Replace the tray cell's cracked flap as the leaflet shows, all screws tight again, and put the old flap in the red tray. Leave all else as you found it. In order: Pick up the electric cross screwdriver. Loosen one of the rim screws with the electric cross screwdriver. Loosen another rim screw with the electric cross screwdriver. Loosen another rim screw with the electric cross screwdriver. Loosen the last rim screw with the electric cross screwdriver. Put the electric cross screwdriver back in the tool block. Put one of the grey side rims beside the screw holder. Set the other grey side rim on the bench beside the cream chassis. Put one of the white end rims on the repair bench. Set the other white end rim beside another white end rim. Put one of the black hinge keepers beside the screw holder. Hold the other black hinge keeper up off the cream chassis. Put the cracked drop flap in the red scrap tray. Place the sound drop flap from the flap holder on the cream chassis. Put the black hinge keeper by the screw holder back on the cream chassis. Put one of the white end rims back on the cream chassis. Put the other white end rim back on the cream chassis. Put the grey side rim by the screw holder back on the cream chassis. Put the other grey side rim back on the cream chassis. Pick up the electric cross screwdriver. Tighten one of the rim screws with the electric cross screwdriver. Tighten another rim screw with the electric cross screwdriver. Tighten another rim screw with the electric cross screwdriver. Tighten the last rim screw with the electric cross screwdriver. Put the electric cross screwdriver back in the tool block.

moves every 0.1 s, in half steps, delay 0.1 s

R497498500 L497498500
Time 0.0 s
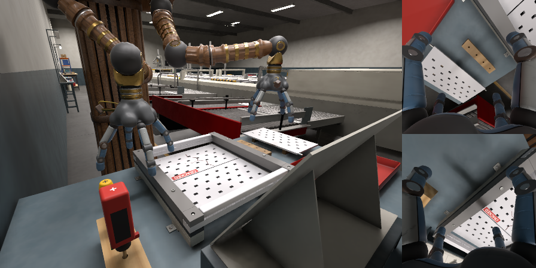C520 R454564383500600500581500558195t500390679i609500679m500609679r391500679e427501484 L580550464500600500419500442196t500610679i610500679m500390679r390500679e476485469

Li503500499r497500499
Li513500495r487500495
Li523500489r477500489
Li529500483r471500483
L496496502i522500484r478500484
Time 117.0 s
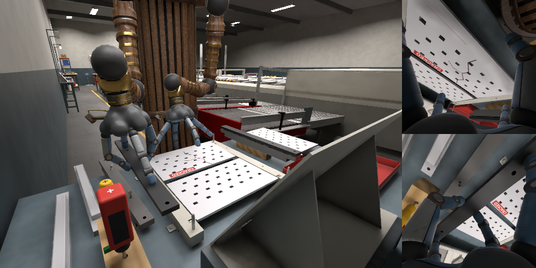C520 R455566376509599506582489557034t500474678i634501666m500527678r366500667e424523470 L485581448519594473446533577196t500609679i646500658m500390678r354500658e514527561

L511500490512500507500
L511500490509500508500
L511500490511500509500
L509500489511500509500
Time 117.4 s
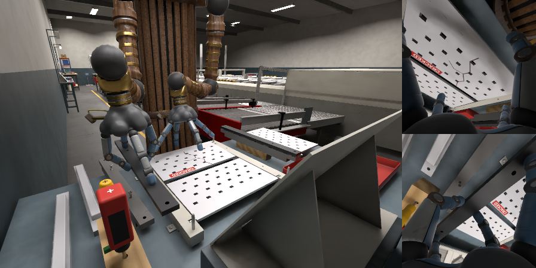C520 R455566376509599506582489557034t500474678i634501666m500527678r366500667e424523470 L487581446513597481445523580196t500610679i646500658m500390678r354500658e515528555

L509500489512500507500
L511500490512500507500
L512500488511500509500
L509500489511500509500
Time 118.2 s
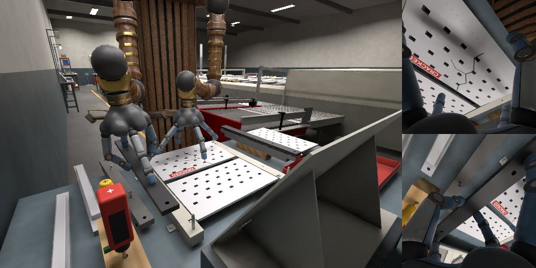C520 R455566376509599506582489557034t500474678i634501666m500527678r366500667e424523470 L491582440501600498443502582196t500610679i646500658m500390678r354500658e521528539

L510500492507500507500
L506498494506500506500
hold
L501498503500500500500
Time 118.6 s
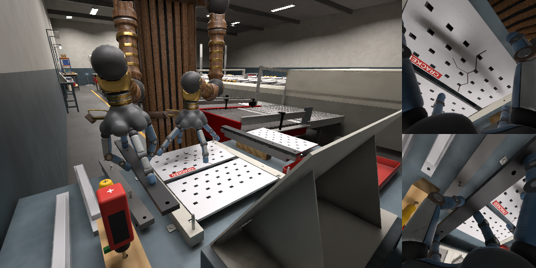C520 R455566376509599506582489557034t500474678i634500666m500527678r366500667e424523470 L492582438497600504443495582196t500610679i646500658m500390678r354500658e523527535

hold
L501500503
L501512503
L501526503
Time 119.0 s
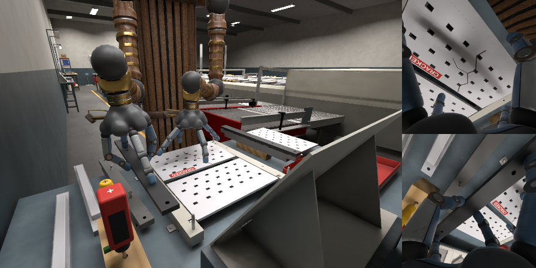C520 R455566377509599506582489557034t500474678i634500666m500527678r366500667e424523470 L492583439497600504443495582196t500610679i646500658m500390678r354500658e522527535

L501534503
L501536503
L500532504
L500528504
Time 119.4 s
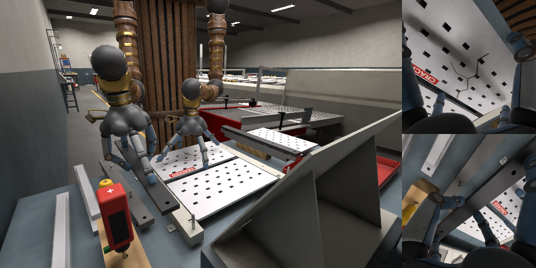C520 R455566376509599506582489557034t500474678i634500666m500527678r366500667e424523470 L492590439497600504443495582196t500610679i646500658m500390678r354500658e522527536

L501516503498500499500
hold
hold
Lt500499500m500502501
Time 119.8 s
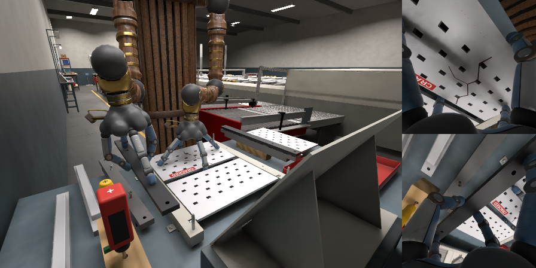C520 R455566376509599506582489557034t500474678i634500666m500527678r366500667e424523470 L492594439497600504443496582196t500609679i646500658m500390679r354500658e522527537

Lt500495500m500506501
L501500503
Lt500498500m500501500
Lt500490504i496500503m500516505r504500503
Lt500479506i492500506m500533507r507500506
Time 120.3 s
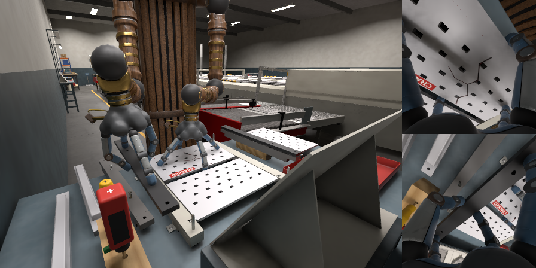C520 R455566376509599506582489557034t500474678i634500666m500527678r366500667e424523470 L492594439497600504443496582192t500606680i644500659m500394679r356500659e522527537

Lt500471505i492500506m500544506r508500506
Li492500506r508500506
Lt500471504i492500506m500543505r508500506
L501492503t500472504
L501482503
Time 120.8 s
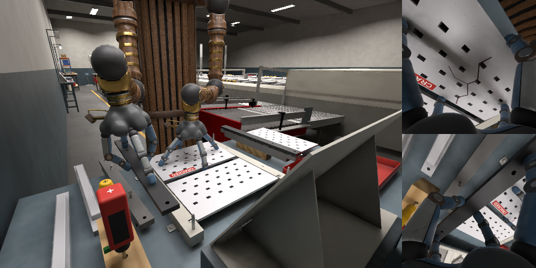C520 R455566376509599506582489557034t500474678i634500666m500527678r366500667e424523470 L492593439497600504443496582190t500604680i641500661m500395680r358500661e522527537

L502460501
L502440501
L505430503
L512432503
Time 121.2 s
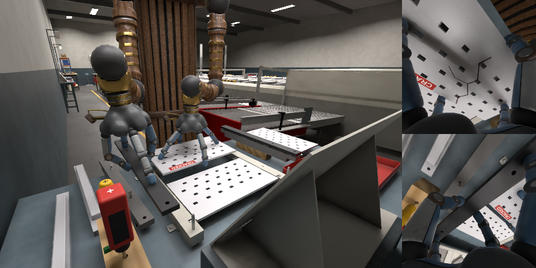C520 R455566376509599506582489557034t500474678i634500666m500527678r366500667e424523470 L492582439497600503443496582190t500604680i641500661m500395680r358500661e522527536

L537448504i492500506r508500506
L571468506
L594484508501500498500
L605492508
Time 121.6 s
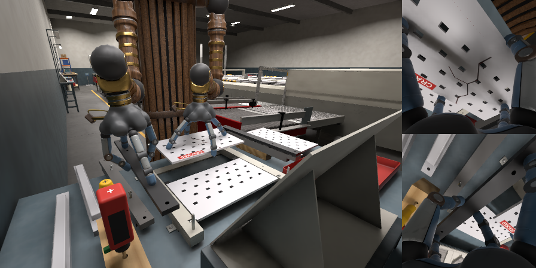C520 R455566376509599506582489557034t500474678i634500666m500527678r366500667e424523470 L509575440498600503443496582190t500604680i641500661m500395680r358500661e523528538

L609496510
L609496510
L609496510500498496500
L610496509
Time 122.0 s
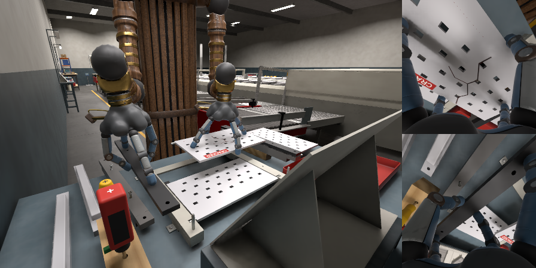C520 R455566376509599506582489557034t500474678i634500666m500527678r366500667e424523470 L533574442498600503443496582190t500604680i641500661m500395680r358500661e524528541

L608498508500500496500
L608498508
L609496510
L609494510
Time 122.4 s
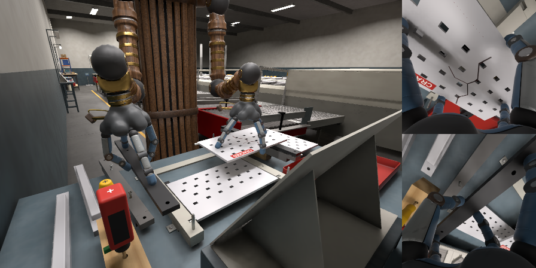C520 R455566376509599506582489557034t500474678i634500666m500527678r366500667e424523470 L558575443499600503443497582190t500604680i641500661m500395680r358500661e528528539

L607496509500498496500
L605496508
L608494508500500496500
L608494508
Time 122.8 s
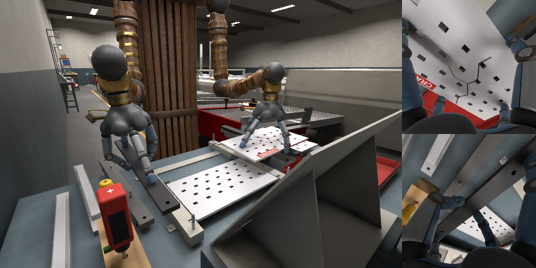C520 R455566377509599506582489557034t500474678i634500666m500527678r366500667e424523470 L582575445501600504443497582190t500604680i641500661m500395680r358500661e534526534

L606496506
L607496502
L606496495498498496500
L606496488499500494500e561480465
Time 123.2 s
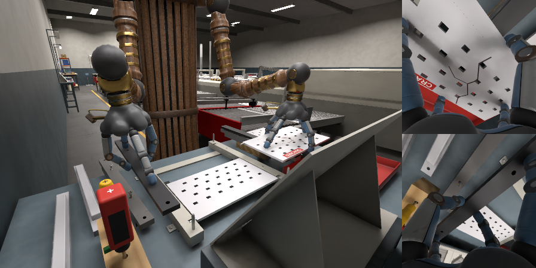C520 R455566377509599506582489557034t500474678i634500666m500527678r366500667e424523470 L607575444502600504443498582190t500604680i641500661m500395680r358500661e544524527

L604496479
L601494473
L598494462
L596496454499498494500
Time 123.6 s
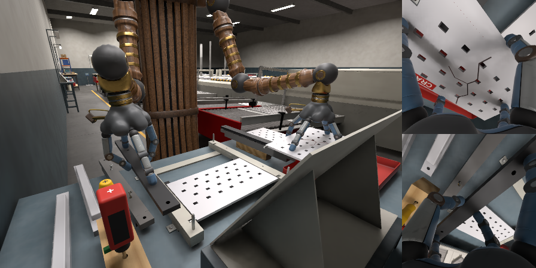C520 R455566377509599506582489557034t500474678i634500666m500527678r366500667e424524470 L630576437503600504443498582190t500604680i641500661m500395680r358500661e560517517

L589498447
L582498442
L566508449
L546524463
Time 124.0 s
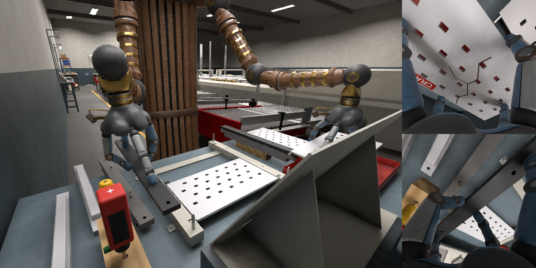C520 R455566377509599506582489557034t500474678i634500666m500527678r366500667e424524470 L647579426504600505443498582190t500604680i641500661m500395680r358500661e575503503

L522532479
L504532493
L496520500
L494504501
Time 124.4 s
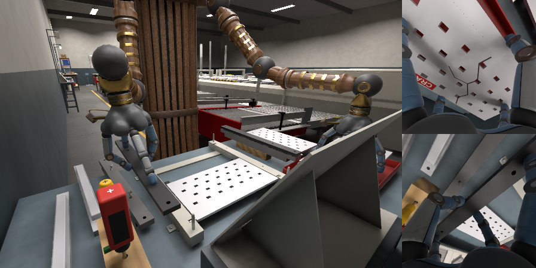C520 R455566377509599506582489557034t500474678i634500666m500527678r366500667e424524470 L650586424504600504442499582190t500604680i641500661m500395680r358500661e578499499

L496494500
hold
hold
hold
L494494501
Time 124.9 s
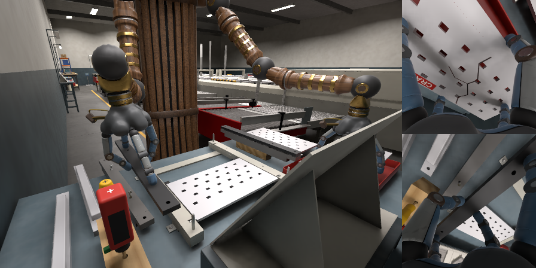C520 R455566377509599506582489557034t500474678i634500666m500527678r366500667e424524470 L650586424505600504443500582190t500604680i641500661m500395680r358500661e578500499

L493494500
hold
hold
L498512503
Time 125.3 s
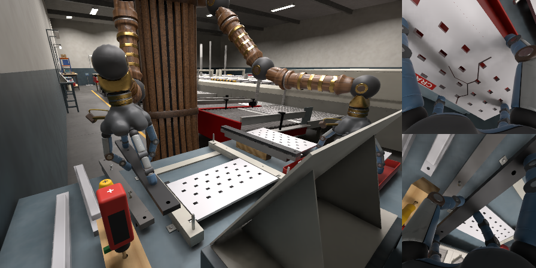C520 R455566377509599506582489557034t500474678i634500666m500527678r366500667e424524470 L649586423505600504443500582190t500604680i641500661m500395680r358500661e578500500

L498530503
L497540501
L498540499
L496532502
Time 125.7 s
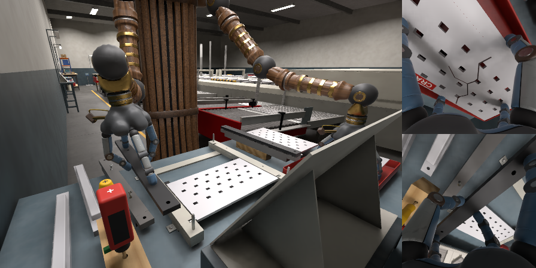C520 R455566377509599506582489557034t500474678i634500666m500527678r366500667e424524470 L649595423504600504443499582190t500604680i641500661m500395680r358500661e579497497

L498518503
L499504502
hold
hold
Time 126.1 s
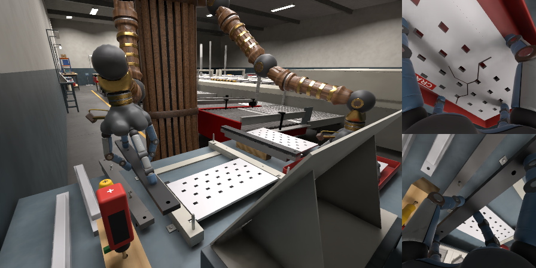C520 R455566377509599506582489557034t500474678i634500666m500527678r366500667e424524470 L649598423505600503443500582190t500604680i641500661m500395680r358500661e579497496

hold
L496500502t500479504i495500504m500533505r505500504
Lt500493502i498500501m500511503r502500502
Lt500501500i499500500m500499500r501500500
Lt500501500i499500500m500499500r501500500
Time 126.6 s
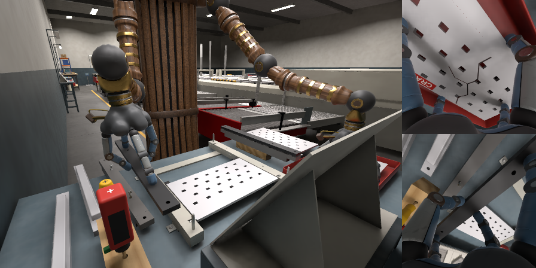C520 R455566377509599506582489557034t500474678i634500666m500527678r366500667e424524470 L649598423505600503443500582193t500606680i641500661m500393679r358500661e580496496

L498498503t500501500i500500501m500499500
Lt500501501m500500501
Lr499500500
Lt500501500
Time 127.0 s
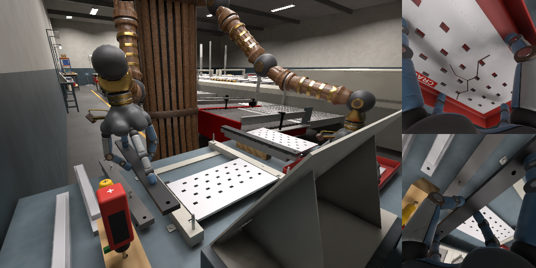C520 R455566377509599506582489557034t500474678i634500666m500527678r366500667e424524470 L649598423505600504443500582195t500607680i641500661m500392680r358500661e580496496

L496496502i499500500
L496480502
L498458503
L498436503t500501500i502500499r499500499
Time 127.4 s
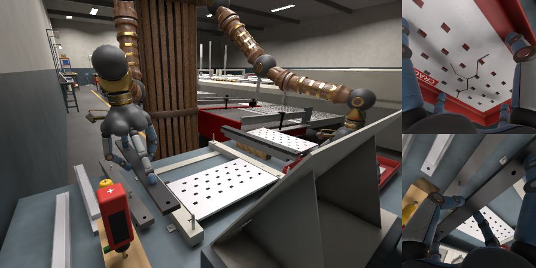C520 R455566377509599506582489557034t500474678i634500666m500527678r366500667e424524470 L649594423505600504443500582196t500608680i640500662m500392680r358500661e578498498

L496426507500498500500i503500498m500499499r498500498
L489430522500490500500t500501499i504500497m500498499r497500497
L479446539500480500500r497500498
L472466553500470500500r498500498
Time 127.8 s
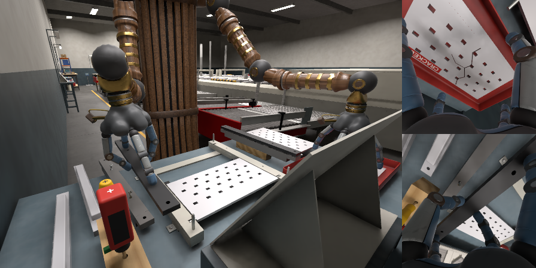C520 R455566377509599506582489557034t500474678i634500666m500527678r366500667e424524470 L646579429505600503434501575196t500609679i645500659m500391679r354500658e574505504

L470484561499464502500t500501500i501500499
L466494566499462502500i501500499
L465498568501462503500
L466500566501462503500r497500498
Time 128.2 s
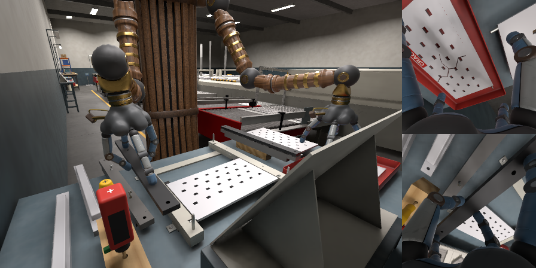C520 R455566377509599506582489557034t500474678i634500666m500527678r366500667e424524470 L640577442504600503417502556196t500610679i645500658m500391679r360500662e564514515

L468500567500462500500
L467502569500462500500r495500496
L465500568499462502500r496500497
L466500566499464502500
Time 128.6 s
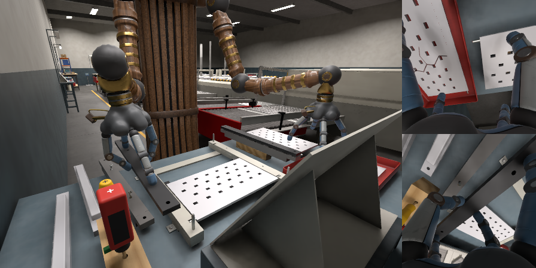C520 R455566377509599506582489557034t500474678i634500666m500527678r366500667e424523470 L632577458503600502403502526196t500610679i646500658m500391679r355500659e554521524

L466500566501464503500
L466500566501462503500
L466500566500462500500
L465500568500464500500
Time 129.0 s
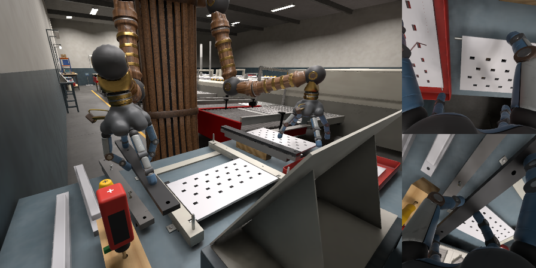C520 R455566377509599506582489557034t500474678i634500666m500527678r366500667e424523470 L624578473502600502400502497196t500610679i646500658m500391679r354500658e544525534

L466500566499464502500
L466500566499462502500
L466500566499464502500
L469500566499464502500
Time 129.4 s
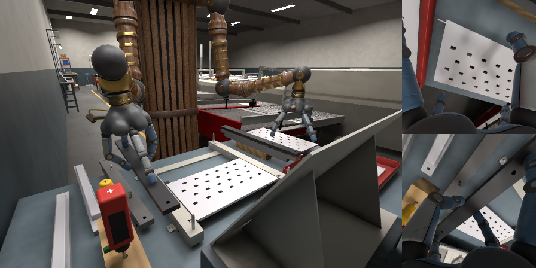C520 R455566377509599506582489557034t500474678i634500666m500527678r366500667e424523470 L617578488501600500405501468196t500610679i646500658m500391679r354500658e533528544

L469502563499464502500
L471506559502468501500
L474510554502472501500
L480516540499480502500
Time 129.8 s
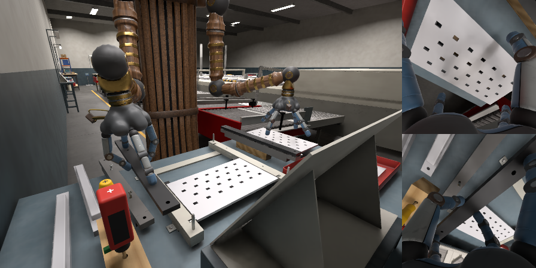C520 R455566377509599506582489557034t500474678i634500666m500527678r366500667e424523470 L611579500500600500416500446196t500610679i646500658m500391679r354500657e524528552

L488520523499488502500
L494514510500494500500
hold
hold
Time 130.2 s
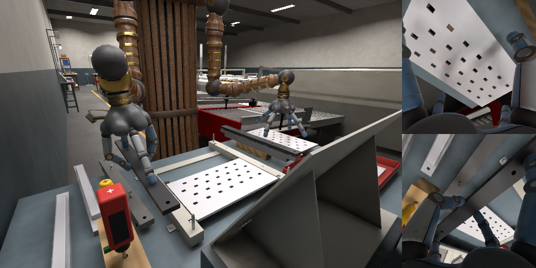C520 R455566377509599506582489557034t500474678i634500666m500527678r366500667e424523470 L610582502500600500418500443196t500610679i646500658m500391679r354500657e521528554

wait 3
L501498503
L501500503
hold
hold
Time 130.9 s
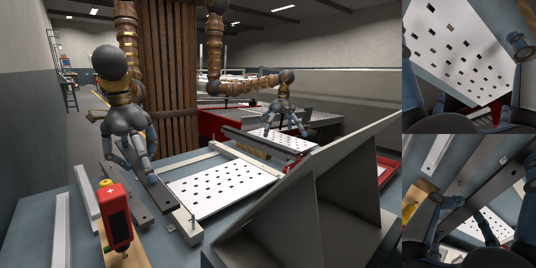C520 R455566377509599506582489557034t500474678i634500666m500527678r366500667e424523470 L610582502500600500418500443196t500610679i646500658m500391679r354500657e521528554

L499498502
hold
L499508502
L501526503
L500538504
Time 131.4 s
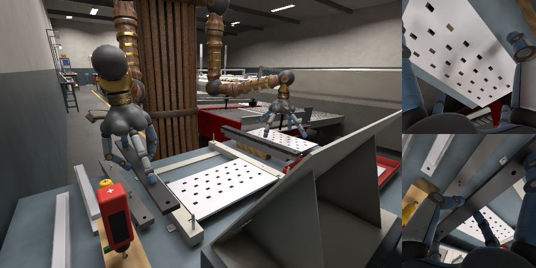C520 R455566377509599506582489557034t500474678i634500666m500527678r366500667e424523470 L611585502500600500418500443196t500610679i646500658m500391679r354500657e521528554

L498542503
L499538502
L499532502
L499522502
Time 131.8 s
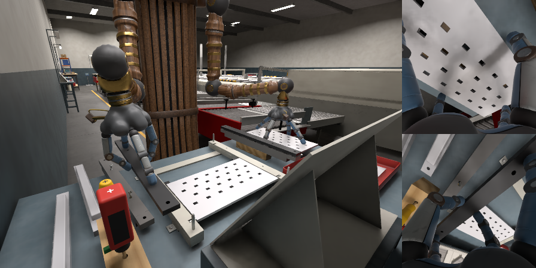C520 R455566377509599506582489557034t500474678i634500666m500527678r366500667e424523470 L610594502499600500418500443196t500610679i646500658m500391679r354500657e521528555

L499508502
hold
hold
Lt500495500m500505500
hold
